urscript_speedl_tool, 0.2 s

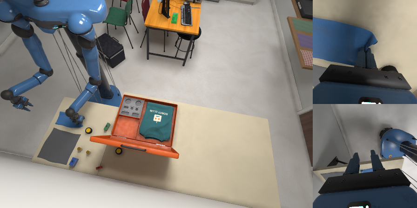R -1016 1238 529, 0 100 0, 17 0 98, 35. L -620 1359 453, -5 100 1, 98 5 -18, 7. Base. Camera 1377, 5 90 43, 100 -5 0

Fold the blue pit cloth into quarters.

speedl(in_tool([0.000, 0.000, 0.000, 0.00, 0.00, 0.00]), a=5) # right
rq_move(159) # right
speedl(in_tool([-0.004, -0.009, -0.038, 0.00, 0.00, 0.00]), a=5) # left
rq_move(236) # left
set_base([0.000, 0.000, 0.00])
